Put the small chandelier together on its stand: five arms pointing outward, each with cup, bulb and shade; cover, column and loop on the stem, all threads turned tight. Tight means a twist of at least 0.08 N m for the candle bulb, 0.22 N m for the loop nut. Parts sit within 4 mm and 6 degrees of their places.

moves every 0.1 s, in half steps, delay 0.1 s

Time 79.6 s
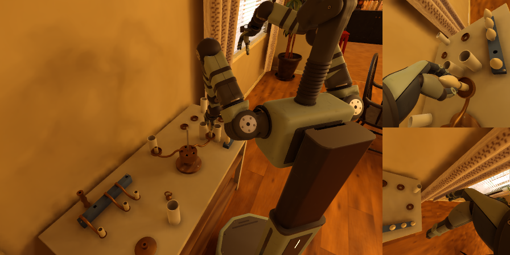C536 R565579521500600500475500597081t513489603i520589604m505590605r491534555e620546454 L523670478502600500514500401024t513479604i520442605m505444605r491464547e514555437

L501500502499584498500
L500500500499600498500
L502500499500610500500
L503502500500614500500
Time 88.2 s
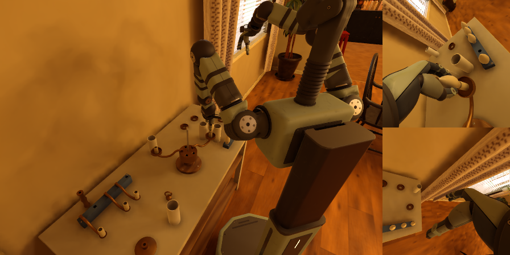C536 R565579521500600500475500597081t513489603i520589604m505590605r491534555e620547454 L523670478499600498479498402024t513480604i520442605m505444605r491464546e509556435

L504498499502612499500
L504498499502616499500
L504498499499616498500
L506500498497614500500
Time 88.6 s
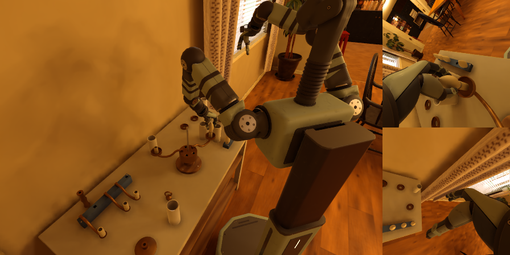C536 R565579521500600500475500597081t513489603i520589604m505590605r491534555e620547454 L523670479499600500414499448024t513480604i520442605m505444605r491464546e500562433

L505500496497614500500
L505498496499614498500
L504498495499614498500
L504498495499612498500
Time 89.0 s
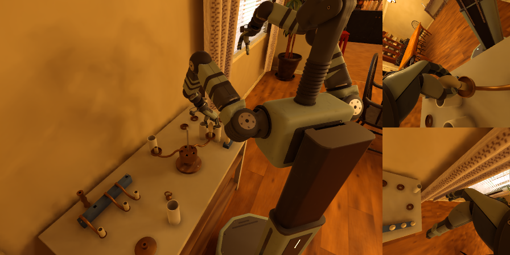C536 R565579521500600500475500597081t513489603i520589604m505590605r491534555e620546454 L523670479499600500404499530024t513480604i520442605m505444605r491464546e507568444

L504500495500604500500
L504500495500590500500
L504498495498558501500
L502498496498524501500
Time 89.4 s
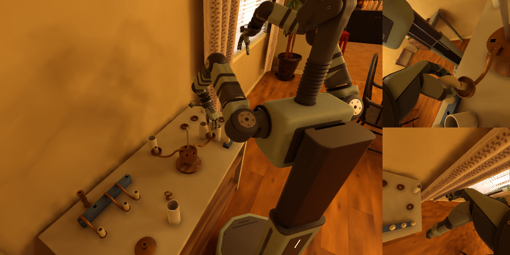C536 R565579521500600500475500597081t513489603i520589604m505590605r491534555e620546454 L523671478499600500447499585024t513480604i520442605m505444605r491464546e524573455

L500498497500504500500
hold
Lt501483496i499509498m500506498
Lt500493498i499504499m500503499
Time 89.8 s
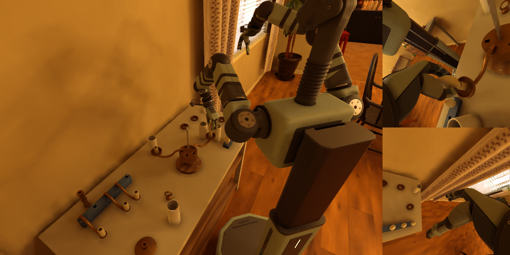C536 R565579521500600500475500597081t513489603i520589604m505590605r491534555e620546454 L523671478499600500452500587024t513480604i520442605m505444605r491464546e527574456

L502496499t501500500i500499500m500499500
Lt500501500
L500494497500496500500i500499500
L502496496500464500500t500501500m500499500
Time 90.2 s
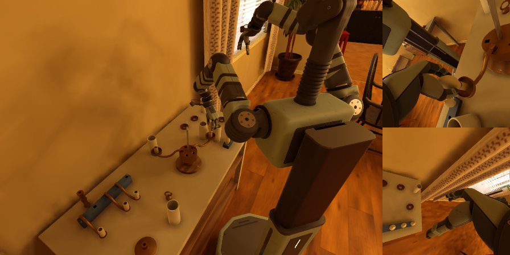C536 R565579521500600500475500597081t513489603i520589604m505590605r491534555e620546454 L523670478499600500451500587028t513482605i520441605m505442605r491464546e527574456

L500496497500420500500t500502500i500498500m500498500
L500498497501396502500t500505500i500494500m500493500r500501502
L499498496501390502500t500505500r500501504
L500498497500390500500t500503500i500497500r500501504
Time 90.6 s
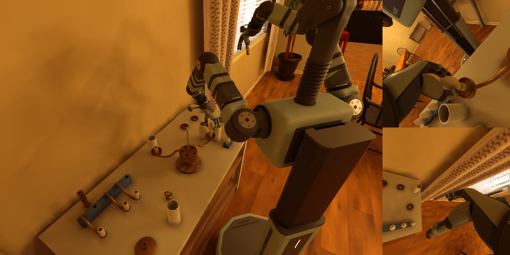C536 R565579521500600500475500597081t513489603i520589604m505590605r491534555e620546454 L523670478499600500411499546036t513485605i520437605m505438605r491465548e514571450

L502496499500390500500r501501505
L503496500501390502500t500499500r501501505
L504498499501390502500
L502498499501390502500r500500502
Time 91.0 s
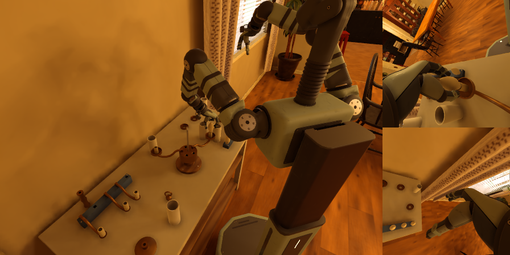C536 R565579521500600500475500597081t513489603i520589604m505590605r491534555e620546454 L523670478500600499406499467039t513487605i520435605m505435605r492466554e503564438

L500498500501388502500
L502498499501390502500
L502498499501392502500
L503498500501402502500e546482518
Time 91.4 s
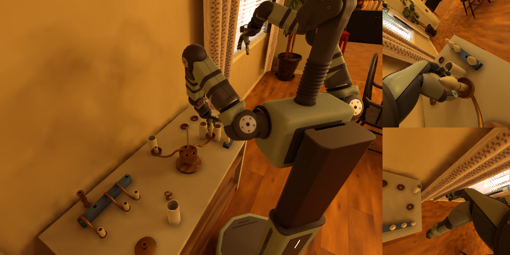C536 R565579521500600500475500597081t513489603i520589604m505590605r491534555e620547454 L523670478501600499459499409039t513486605i520435605m505435605r492466555e501559431

L503498500502414503500e541490522
L503498500501420502500e548496531
L502498499501424502500
L500498500501428502500
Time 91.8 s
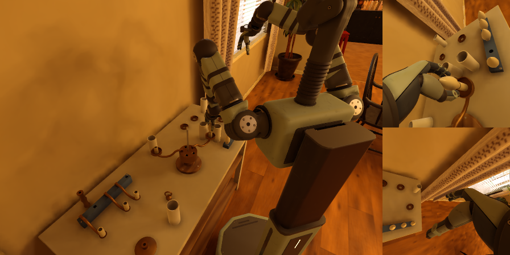C536 R565579521500600500475500597081t513489603i520589604m505590605r491534555e620547454 L524670478501600499521499402039t513486605i520435605m505435605r492466555e511556436

L503498500501428502500
L503498500501418502500
L502498499503406500500e594520525
L502498499503396500500e551526525
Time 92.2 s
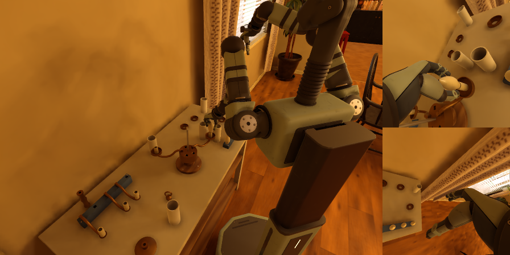C536 R565579521500600500475500597081t513489603i520589604m505590605r491534555e620547454 L524670478500600499570499429039t513486605i520435605m505435605r492466555e537556445

L499498498501390502500e515532526
L499500498501388502500
L499500496500390500500
L500498497500390500500
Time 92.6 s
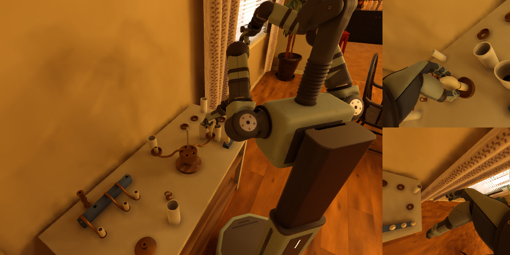C536 R565580521500600500475500597081t513489603i520589604m505590605r491534555e620547454 L524670478500600500600500501039t513486605i520435605m505435605r492466555e543562450

L500498497500388500500
L501500494500388500500
L501502494500390500500
L499502496498396501500
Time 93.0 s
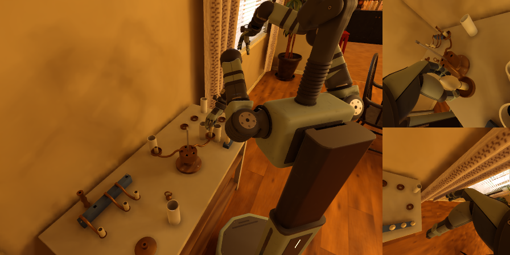C536 R565579521500600500475500597081t513489603i520589604m505590605r491534555e620547454 L524670478500600501568499573039t513486605i520435605m505435605r492466555e538570455

L500502497498404501500
L500502497500426500500
L502500496500456500500
L502498496500480500500
